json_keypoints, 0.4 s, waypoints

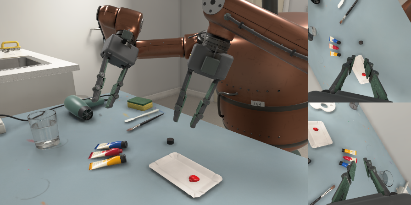R 712 -145 151, 60 30 -74, 80 -23 55, 30. L 573 38 109, 29 -22 -93, -64 68 -36, 34. Camera 994 434 348, -59 -74 -33, -77 63 -4
{"right": {"points": [640.6, -181.7, 239.4, 692.4, -139.4, 136.7, 732.6, -151.1, 164.4]}, "left": {"points": [539.0, 64.6, 220.5, 556.0, 57.0, 98.9, 590.6, 19.7, 118.2]}}

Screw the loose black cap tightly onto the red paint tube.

{"right": {"points": [701.8, -135.0, 218.0, 704.2, -125.4, 95.8, 747.0, -102.6, 108.7]}, "left": {"points": [564.8, -24.0, 195.6, 542.5, -17.3, 74.8, 594.2, -34.4, 76.6]}}
